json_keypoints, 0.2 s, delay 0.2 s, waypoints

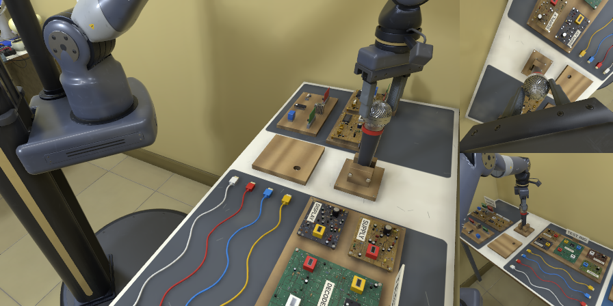R 579 -349 195, 1 -1 -100, -100 5 -1, 52. Base. Camera 131 -755 515, 25 75 -61, 93 -35 -6
{"arm": {"points": [578.2, -347.8, 315.4, 614.6, -350.6, 195.6, 543.1, -346.9, 195.2]}, "base": [0.0, 0.0, 0.000]}

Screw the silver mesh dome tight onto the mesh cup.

{"arm": {"points": [577.8, -348.6, 315.7, 603.5, -370.1, 195.8, 553.4, -327.6, 195.5]}}
